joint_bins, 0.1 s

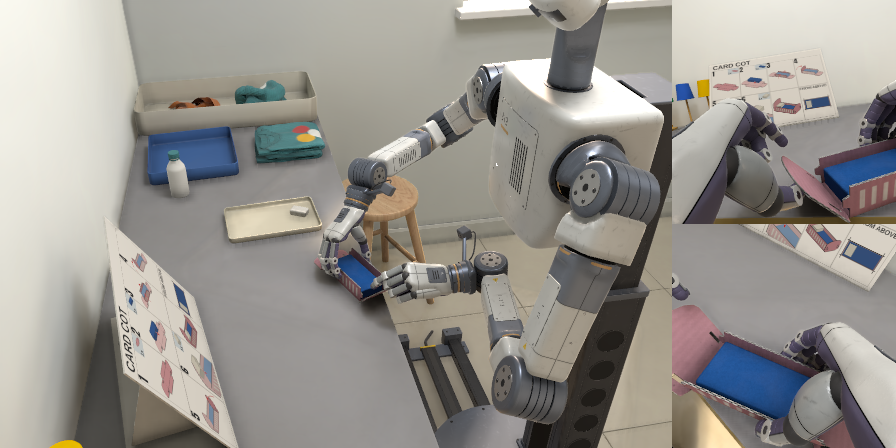R joints -2 54 -24 122 57 -47 18, 400 -182 29, -13 35 -93, 91 41 3, 66, tips 16 3 124, 21 84 125, 4 85 125, -13 84 121, -27 91 109. L joints 22 17 -100 113 -65 -96 118, 347 -57 61, 71 -35 -61, -70 -32 -63, 28, tips 15 -17 124, 15 -76 126, 6 -43 74, -10 -40 66, -21 -39 59. Torso joints 754. Base. Camera 601 970 917, -12 -83 -55, -99 16 -2

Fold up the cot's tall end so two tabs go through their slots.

128 128 128 128 128 128 128 136 128 128 128 128 128 128 128 128 128 128 128 128 128 128 128 128 128 129 129 129 129 128 73 128 128 128 128 128 128 128 128 128 128 128 128 128 128 128 128 128 128 128
